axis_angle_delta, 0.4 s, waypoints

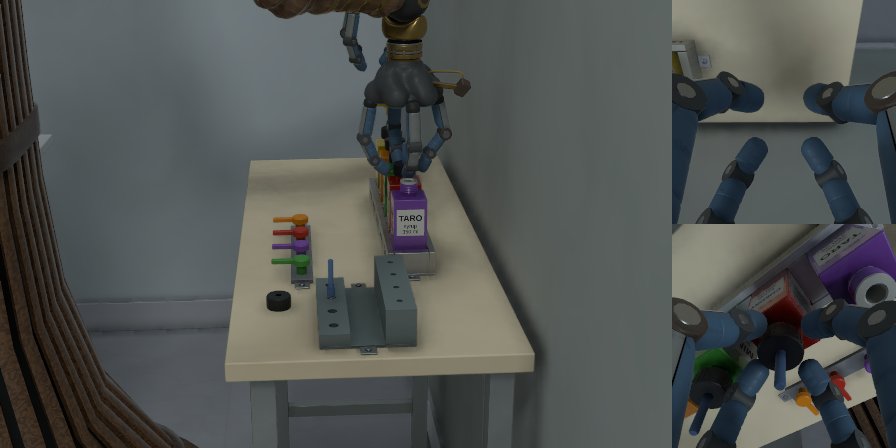R 636 -43 156, 0 0 -100, -99 -15 0, 44, tips 0 -32 179, 32 0 178, 0 32 179, -32 0 179. L 618 412 247, -1 0 -100, -70 71 0, 50, tips 0 35 178, 35 0 178, 0 -35 178, -35 1 178. Base. Camera 458 -1734 656, 3 94 -34, 100 -4 -1

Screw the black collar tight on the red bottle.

right position: 0.0 0.0 0.0; gripper: 3.2; thumb: 0.0 0.5 0.0; index: -0.6 0.0 0.0; middle: 0.0 -0.8 -0.1; ring: 0.7 0.0 0.0
left position: 0.0 0.0 0.0; gripper: 5.0; thumb: 0.0 0.0 0.0; index: 0.1 0.0 0.0; middle: 0.0 0.0 0.0; ring: 0.0 0.0 0.0
base: 0.0 0.0 0.0
